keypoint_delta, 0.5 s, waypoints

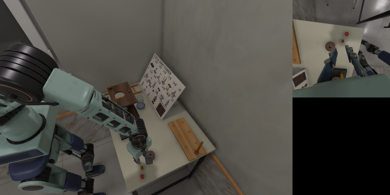R -55 745 262, -1 100 0, -70 0 -71, 34. Base. Camera 874, -3 74 67, 100 4 0

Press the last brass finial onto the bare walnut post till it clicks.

R495570488510499490496500506
